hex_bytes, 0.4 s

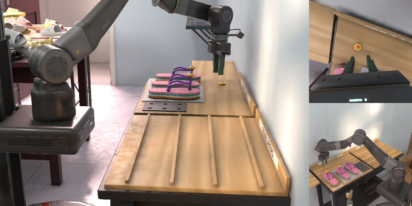R 258 384 1678, -1 100 0, 30 0 -95, 36. Base. Camera 459, 0 30 96, 100 1 0

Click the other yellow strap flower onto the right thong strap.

90E7AD85B7EF80573CAC2800800800
